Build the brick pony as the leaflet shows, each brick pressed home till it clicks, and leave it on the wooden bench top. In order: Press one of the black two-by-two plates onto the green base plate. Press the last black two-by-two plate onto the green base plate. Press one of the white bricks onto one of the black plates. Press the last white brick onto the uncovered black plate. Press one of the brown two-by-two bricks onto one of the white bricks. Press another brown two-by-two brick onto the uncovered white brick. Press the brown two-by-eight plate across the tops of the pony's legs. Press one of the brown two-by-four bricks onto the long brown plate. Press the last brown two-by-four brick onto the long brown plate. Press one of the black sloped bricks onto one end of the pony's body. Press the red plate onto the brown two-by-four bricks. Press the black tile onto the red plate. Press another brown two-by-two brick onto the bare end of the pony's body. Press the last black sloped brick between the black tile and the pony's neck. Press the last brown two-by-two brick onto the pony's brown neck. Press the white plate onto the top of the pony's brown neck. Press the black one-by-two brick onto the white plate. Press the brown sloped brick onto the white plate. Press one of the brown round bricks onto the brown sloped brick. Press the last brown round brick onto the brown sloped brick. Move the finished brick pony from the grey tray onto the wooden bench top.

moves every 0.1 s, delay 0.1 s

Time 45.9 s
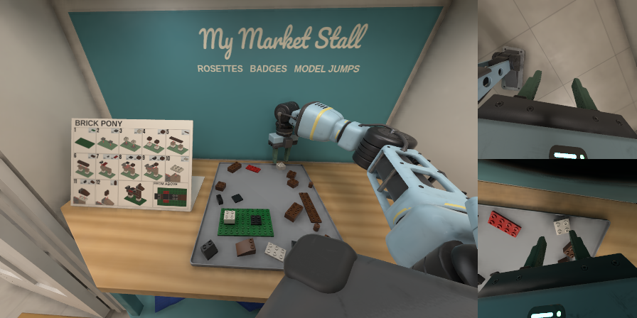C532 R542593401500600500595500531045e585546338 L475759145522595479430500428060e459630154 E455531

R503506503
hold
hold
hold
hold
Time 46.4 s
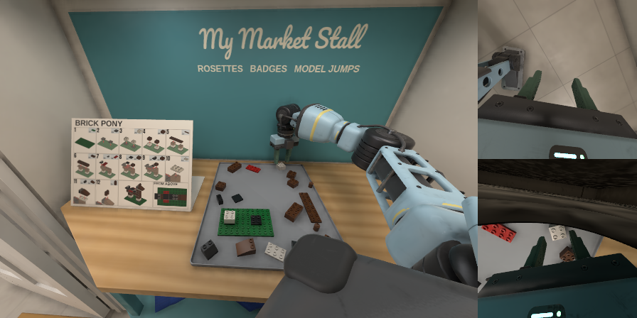C532 R543596403500600500595500531045e585547338 L475759145522595479430500428060e459630154 E455531

R501508501500499500500
R501515502
R501515502500499500500
R500510501
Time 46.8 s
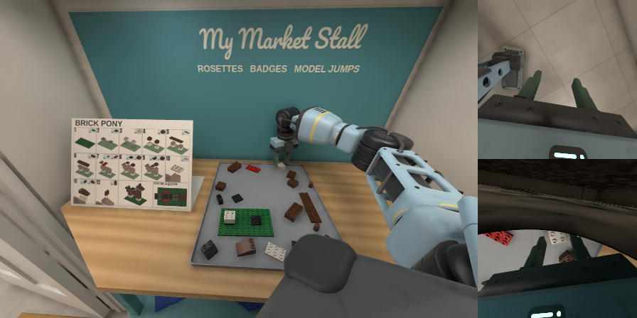C532 R544600403500600500595500532045e585548338 L475759145522595479430500428060e459630154 E455531

hold
R500501500
R500500500500500500460
R500500500500500500460
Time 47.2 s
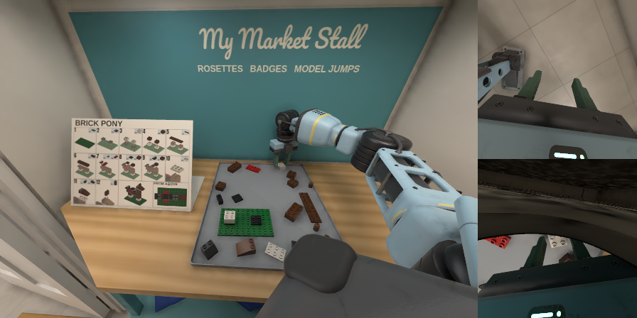C532 R544601403500600500595500532045e585548338 L475759145522595479430500428060e459630154 E455531

R500500500500500500460
R500500500500500500469
hold
hold
R496499490500501500500
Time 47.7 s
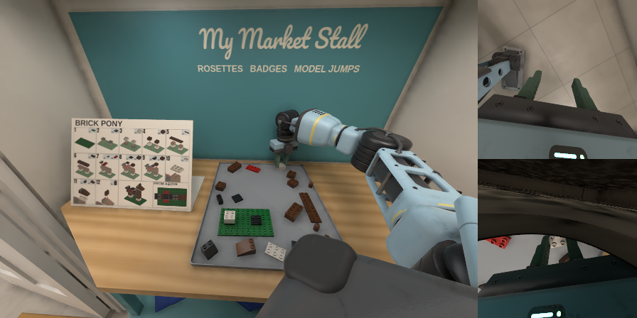C532 R544601403500600500595500532030e585548338 L475759145522595479430500428060e459630154 E455531

R490498478500503500500
R483495464500505501500
R477494453500506501500
R473493445500507500500
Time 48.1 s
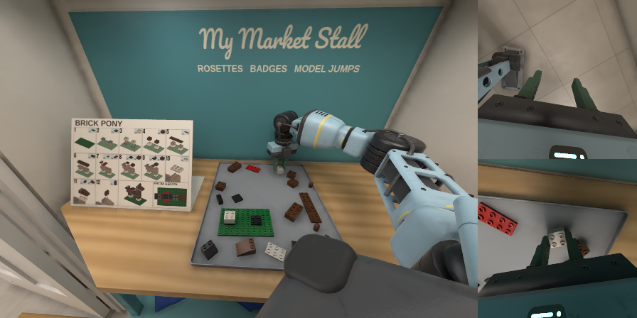C532 R538600392500600501596500527030e590548336 L475759145522595479430500428060e459630154 E455531

R471492441499508500500
R470492440499508501500
R470492440499508501500
R470492439499508501500e498496502
